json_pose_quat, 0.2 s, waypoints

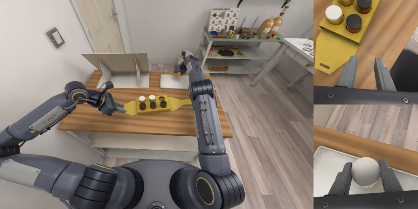R 824 -165 72, 63 22 -75, 33 -94 0, 42. L 398 182 144, 27 -51 -82, -88 -47 0, 28. Base. Head 0 52. Camera 50 1 628, 61 0 -79, 0 -100 0
{"right": {"position": [0.824, -0.165, 0.072], "rotation": [0.057, -0.922, -0.157, -0.349], "gripper": 0.042}, "left": {"position": [0.398, 0.182, 0.144], "rotation": [0.156, 0.818, -0.491, 0.257], "gripper": 0.028}, "base": [0.000, 0.000, 0.000], "head": [0.001, 0.908]}

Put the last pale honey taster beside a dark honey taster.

{"right": {"position": [0.794, -0.149, 0.101], "rotation": [0.075, -0.912, -0.205, -0.346], "gripper": 0.033}, "left": {"position": [0.397, 0.182, 0.145], "rotation": [0.156, 0.817, -0.491, 0.258]}}
